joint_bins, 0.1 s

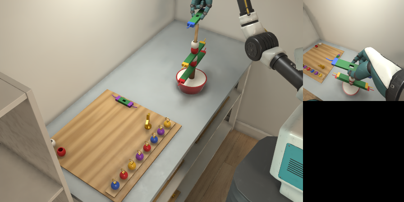R joints 93 21 53 48 -110 6, 654 -288 408, -13 51 -85, 97 24 0, 13, tips 16 26 125, 16 64 126, 7 45 62, -10 43 55, -22 42 51. Torso joints 247. Base. Camera -13 717 1074, 48 -52 -70, -74 -68 0

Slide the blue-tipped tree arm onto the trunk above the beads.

127 129 128 129 129 127 1 128 128 128 128 128 128 128 128 128 128 128 128 128 128 128 128 128 128 128
